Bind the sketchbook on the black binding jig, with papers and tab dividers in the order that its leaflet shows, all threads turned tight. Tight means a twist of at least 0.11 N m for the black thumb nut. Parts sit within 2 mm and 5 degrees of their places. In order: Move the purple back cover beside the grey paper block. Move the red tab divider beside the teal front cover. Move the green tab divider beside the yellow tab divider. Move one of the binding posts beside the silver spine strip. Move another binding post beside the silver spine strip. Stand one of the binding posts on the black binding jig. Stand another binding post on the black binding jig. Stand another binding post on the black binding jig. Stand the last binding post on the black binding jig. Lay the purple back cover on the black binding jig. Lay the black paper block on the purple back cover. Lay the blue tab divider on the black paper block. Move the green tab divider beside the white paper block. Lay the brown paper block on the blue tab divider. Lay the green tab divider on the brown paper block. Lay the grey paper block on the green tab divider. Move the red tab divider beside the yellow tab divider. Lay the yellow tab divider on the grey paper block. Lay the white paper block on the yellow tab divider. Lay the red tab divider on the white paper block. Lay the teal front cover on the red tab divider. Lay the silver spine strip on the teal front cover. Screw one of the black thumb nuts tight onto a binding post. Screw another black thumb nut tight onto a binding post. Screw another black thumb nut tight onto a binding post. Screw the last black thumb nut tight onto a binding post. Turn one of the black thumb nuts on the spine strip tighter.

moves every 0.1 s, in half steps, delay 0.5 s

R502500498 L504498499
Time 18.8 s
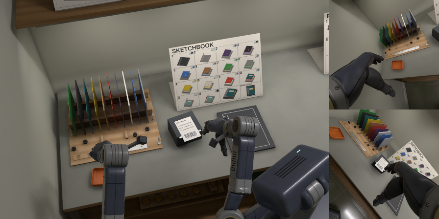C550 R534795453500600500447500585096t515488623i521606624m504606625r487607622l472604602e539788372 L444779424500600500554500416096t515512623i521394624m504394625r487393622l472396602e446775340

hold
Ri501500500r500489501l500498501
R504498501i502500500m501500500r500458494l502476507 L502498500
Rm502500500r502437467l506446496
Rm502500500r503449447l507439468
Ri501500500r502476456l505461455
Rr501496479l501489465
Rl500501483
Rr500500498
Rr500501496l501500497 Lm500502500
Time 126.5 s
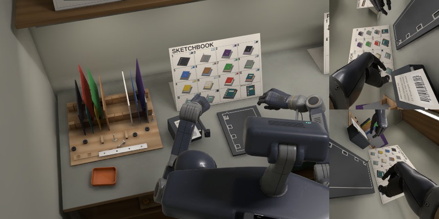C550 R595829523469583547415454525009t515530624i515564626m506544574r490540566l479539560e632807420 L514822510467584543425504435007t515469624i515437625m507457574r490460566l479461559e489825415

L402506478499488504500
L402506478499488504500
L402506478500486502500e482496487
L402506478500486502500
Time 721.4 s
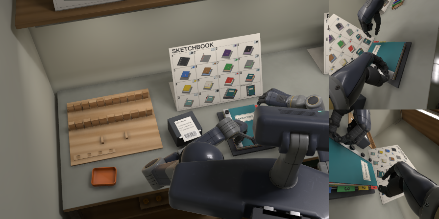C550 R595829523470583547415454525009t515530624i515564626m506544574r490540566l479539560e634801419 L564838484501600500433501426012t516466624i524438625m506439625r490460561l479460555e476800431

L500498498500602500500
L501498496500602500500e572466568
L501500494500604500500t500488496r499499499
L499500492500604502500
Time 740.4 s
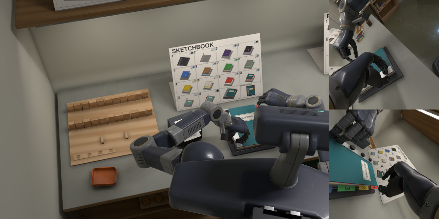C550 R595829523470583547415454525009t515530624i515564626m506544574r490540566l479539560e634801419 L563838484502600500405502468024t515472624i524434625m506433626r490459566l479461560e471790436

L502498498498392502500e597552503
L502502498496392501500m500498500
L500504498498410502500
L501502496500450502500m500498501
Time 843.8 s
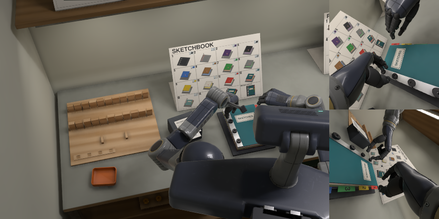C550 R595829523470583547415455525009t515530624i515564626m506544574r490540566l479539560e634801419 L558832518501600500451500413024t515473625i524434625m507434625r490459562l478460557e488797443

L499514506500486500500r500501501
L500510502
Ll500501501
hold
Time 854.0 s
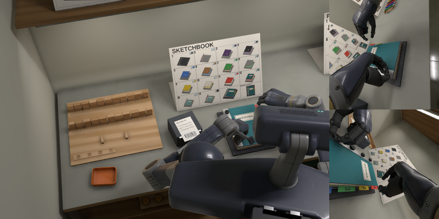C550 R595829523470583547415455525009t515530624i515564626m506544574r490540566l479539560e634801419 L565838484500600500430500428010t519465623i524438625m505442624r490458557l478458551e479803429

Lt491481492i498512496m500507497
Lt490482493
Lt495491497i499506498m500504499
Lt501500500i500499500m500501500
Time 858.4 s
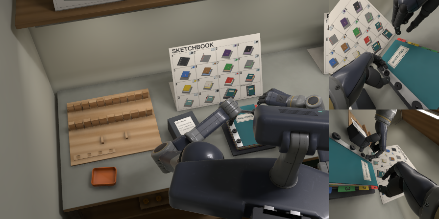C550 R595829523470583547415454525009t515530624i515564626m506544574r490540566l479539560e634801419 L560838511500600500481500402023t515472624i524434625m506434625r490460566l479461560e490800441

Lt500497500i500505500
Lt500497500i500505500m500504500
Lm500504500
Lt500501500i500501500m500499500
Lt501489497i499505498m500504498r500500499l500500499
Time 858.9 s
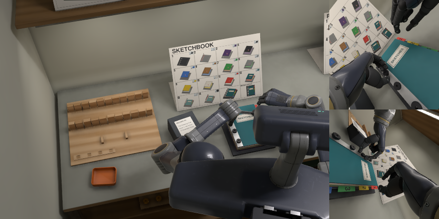C550 R595829523470583547415454525009t515530624i515564626m506544574r490540566l479539560e634801419 L560838511500600500482500402019t515470624i524437625m506436625r490460566l479461560e490800441

Lt502477492i498510496m500509496r500500497l500500497
Lt503474490i498512495m500512495l501500497
Lt502481493i498510496m500509496r500500497
Lt502480493i498511496m499511495r500500497l501499498
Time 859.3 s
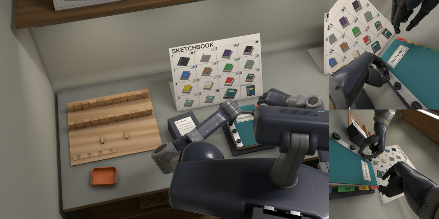C550 R595829523470583547415454525009t515530624i515564626m506544574r490540566l479539560e634801419 L560838511500600500482500402015t515470624i524440626m506439625r490460566l479461560e490800441

Ll501499498
Lr500500497l500500498
L500498498500504500500t502481493m500509496r500500497l500500498
L498498498500522500500
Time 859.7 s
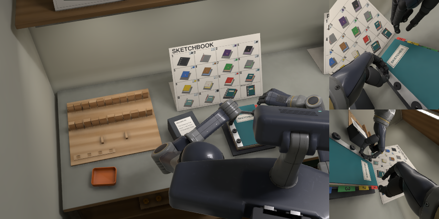C550 R595829523470583547415454525009t515530624i515564626m506544574r490540566l479539560e634801419 L560838511500600500481500402011t516466624i524441625m506439625r490460562l479461557e490800441

L498498498500542500500r500499498l500499498
L500498498500550500500
L500498498500552500500t500480492m500509496l500499498e472476508
L500498498500554500500t498479492i498512496r499499499
L498498498500554500500t497478491l500499499
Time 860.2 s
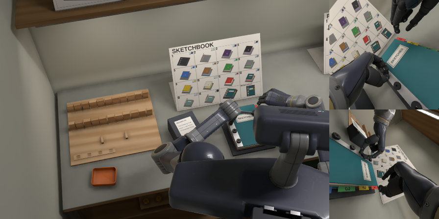C550 R595829523470583547415454525009t515530624i515564626m506544574r490540566l479539560e634801419 L560838511500600500478500402011t516467624i524441625m505440624r490460559l479460554e489800440

L498498498500552500500t496479492r499499499
L500498498500550498500t494480492i497513495r500499499
L503498496500532498500t494481493r500498499
L503498496t493482493m501505498
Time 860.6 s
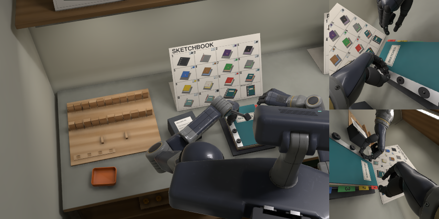C550 R595829523470583547415455525009t515530624i515564626m506544574r490540566l479539560e634801419 L559838511500600499444499417010t519466623i524441625m505441624r490459557l478459552e483796441

Lt492483493i497513495
Lt492484494m501504499
Lt491484494i497512496
Li498511496m500505497
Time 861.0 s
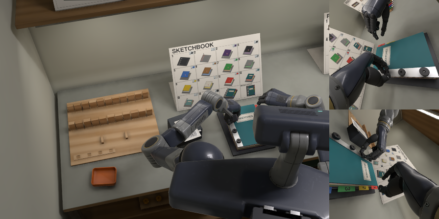C550 R595829523470583547415455525009t515530624i515564626m506544574r490540566l479539560e634801419 L559838511500600500418500443009t521465623i525440626m505443624r490458556l478458551e482792444

Lt496492497i499505498m500503498
Lt501500500i501500500m500501500
Lt501501500i500498500m500499500
Lt501502500i500497500m500498500
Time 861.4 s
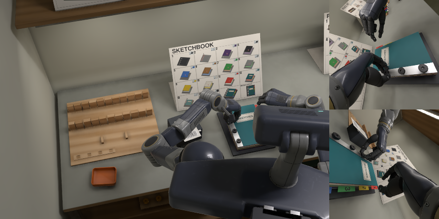C550 R595829523470583547415455525009t515530624i515564626m506544574r490540566l479539560e634801419 L559838511500600500417500445011t519466624i524440625m506441625r490457556l478458551e482792444

Lt500503500i500496500m500496500
Li500497500
hold
Lt498501500i499498500m500498500r500502502l500501502
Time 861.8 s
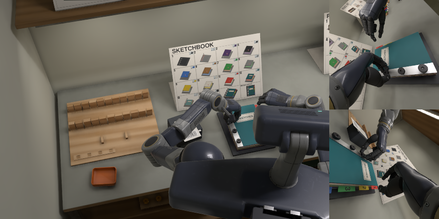C550 R595829523470583547415455525009t515530624i515564626m506544574r490540566l479539560e634801419 L559838511500600500417500445013t520468624i525440625m506441625r490457556l478458551e482792444

Lt497501500m500498500r500503504l501502503
Lt496501500r500502507l501502506
Ll500501504
Lr500500503
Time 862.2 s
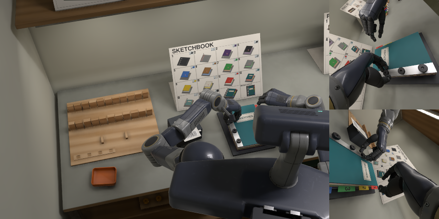C550 R595829523470583547415455525009t515530624i515564626m506544574r490540566l479539560e634801419 L559838511500600500417500445020t520471624i525436625m506437625r490457556l478458551e482792444

Lr500500502l500500502
Rt500492500i500508500 L500492498t499509500i500491500m500491500r500500502
Rt500485500i500516500 L500480498t499514500i500487500m500486500r500500502e496486510
L500462498r500500502l501500501
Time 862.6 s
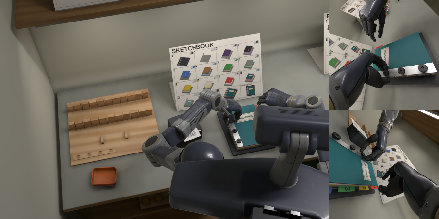C550 R595829523470583547415455525009t515530624i515564626m506544574r490540566l479539560e634801419 L559838511500600500417500445022t516472624i524434625m506435625r490459562l479460556e482792444

L500446498
R505492495 L497434493500498500500l500500501
R512480490 L492428485500496500500
R521468483 L482432471500490500500e474478498
R530456476 L471446453500482500500e463488480
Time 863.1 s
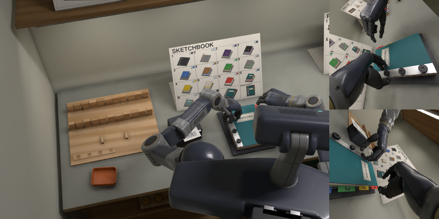C550 R595829523470583547415455525024t515520624i515574626m506544574r490540566l479539560e634801419 L559836511500600500417500445042t515481624i524424626m506424625r490459565l478460558e481790445

R535448473 L465458442500480500500
R537446473 L461462437500478500500
R532452477 L461462439498478502500
R525462484 L465464442498478502500
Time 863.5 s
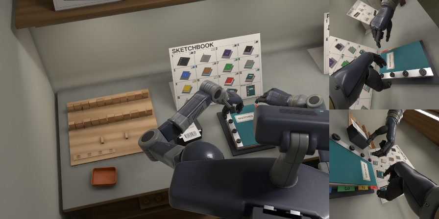C550 R597827522470583547415455525032t515515624i515580626m506544574r490540566l479539560e635802418 L558821509500600500418500443050t515486624i524421625m506421625r490459566l478460559e477785446

R516476490 L471470453500482500500
L479478466500488500500e482494483
L487488480498494502500
L496496489498498502500
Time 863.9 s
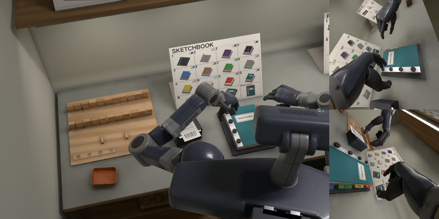C550 R604816517470583547415454525032t515515624i515580626m506544574r490540566l479539560e640802415 L550812497501600501428501430050t515486624i524421625m506421625r490459566l478460559e468786437

L501498496
R501498496
R501498496
hold
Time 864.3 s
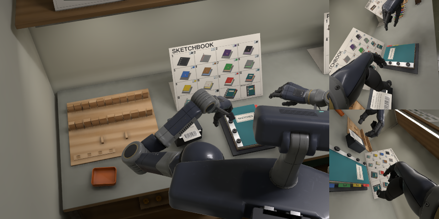C550 R607812515470583547415455525032t515515624i515580626m506544574r490540566l479539560e641802415 L544806488500600501437501422050t515486624i524421625m506421625r490459566l478460559e464786433

hold
hold
hold
R500498498
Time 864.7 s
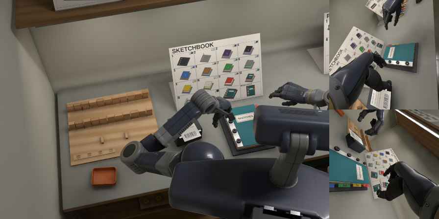C550 R607812515470583547415454525032t515515624i515580626m506544574r490540566l479539560e641802415 L544806487500600500437500422050t515486624i524421625m506421625r490459566l478460559e464786433

R498498500
hold
hold
hold
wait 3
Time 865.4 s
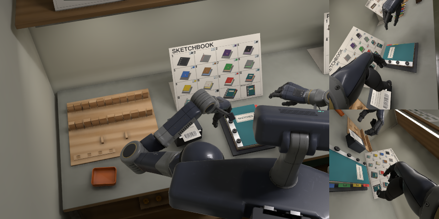C550 R607812515470583547415455525032t515515624i515580626m506544574r490540566l479539560e640802415 L544806487500600500437500422050t515486624i524421625m506421625r490459566l478460559e464786433

hold
hold
hold
hold
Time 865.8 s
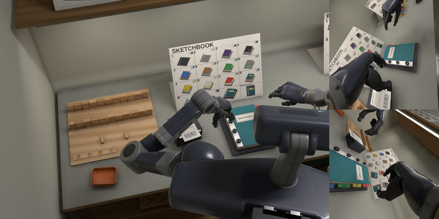C550 R607812515470583547415455525032t515515624i515580626m506544574r490540566l479539560e640802415 L544806487500600500437500422050t515486624i524421625m506421625r490459566l478460559e464786433

hold
hold
hold
hold
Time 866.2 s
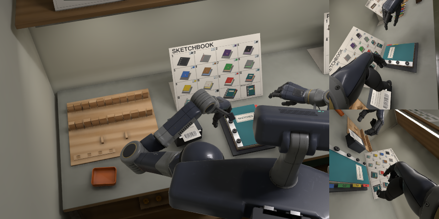C550 R607812515470583547415455525032t515515624i515580626m506544574r490540566l479539560e640802415 L544806487500600500437500422050t515486624i524421625m506421625r490459566l478460559e464786433

done
